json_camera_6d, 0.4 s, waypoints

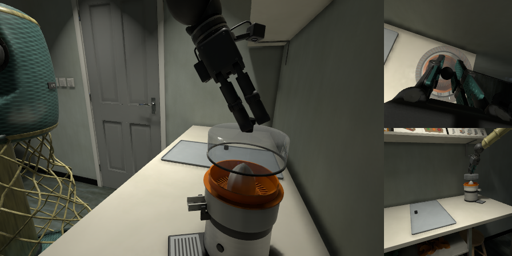R 109 -24 316, 48 87 11, -25 26 -93, 26. Base. Camera 1233, 2 -96 -26
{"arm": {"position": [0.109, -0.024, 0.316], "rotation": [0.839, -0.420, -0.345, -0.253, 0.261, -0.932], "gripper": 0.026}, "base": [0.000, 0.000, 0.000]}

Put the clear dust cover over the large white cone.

{"arm": {"position": [0.108, 0.004, 0.325], "rotation": [0.839, -0.420, -0.345, -0.252, 0.261, -0.932], "gripper": 0.010}, "base": [0.000, 0.000, 0.000]}
